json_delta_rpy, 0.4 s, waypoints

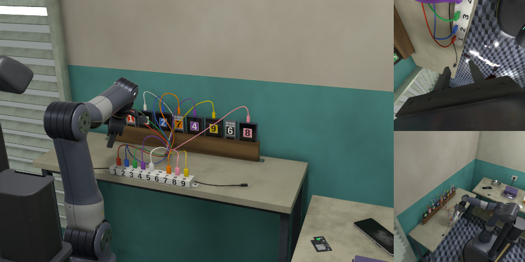R 417 116 1005, 18 44 -88, -83 -41 -38, 46. Base. Camera -868 -686 1639, 87 32 -38, 34 -94 -2

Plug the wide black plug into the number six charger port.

{"arm": {"position": {"x": 10.4, "y": 107.5, "z": -45.8}, "rotation": {"roll": 10.8, "pitch": 18.5, "yaw": -16.0}}, "base": {"forward": -0.1, "left": 0.0, "turn_left": 0.0}}
